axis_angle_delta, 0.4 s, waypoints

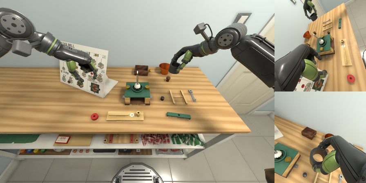R 558 -205 228, -1 43 -90, 100 4 1, 52, tips 15 13 124, 24 80 126, 7 80 125, -10 42 56, -22 42 51. L 431 211 245, 0 0 -100, -43 90 0, 22, tips 15 -21 125, 15 -73 126, 7 -43 74, -10 -40 66, -21 -39 59. Base. Head 0 46. Camera 104 0 498, 70 0 -72, 0 -100 0

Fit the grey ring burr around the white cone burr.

right position: -1.4 13.9 3.5; rotation: 0.00 -0.02 1.00 7.5; gripper: 3.8; thumb: 0.2 2.1 -0.3; index: -0.1 -1.1 -0.1; middle: 0.0 -1.1 -0.2; ring: 0.0 -0.1 0.1; little: 0.0 0.0 0.0
left position: 0.0 0.1 0.0; thumb: 0.0 0.0 0.0; index: 0.0 -0.1 0.0; middle: 0.0 0.0 0.0; ring: 0.0 0.0 0.0; little: 0.1 0.0 -0.1
base: 0.0 0.0 0.0
head: 0.1 0.0
